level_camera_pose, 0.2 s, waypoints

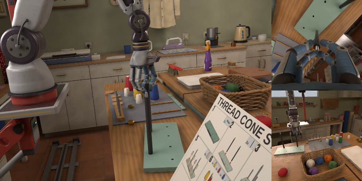R 12 259 946, 0 100 0, -72 1 -69, 16, tips 19 -16 147, 18 17 146, -18 8 145, -18 -9 144. Base. Camera 458, -2 27 96, 100 8 0
R503565486500600500428501431016t500500500i500500500m500500500r500500500 B500500500

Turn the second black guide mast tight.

R502565484500600500473500404023t500497500i500504500m500503500r500496500
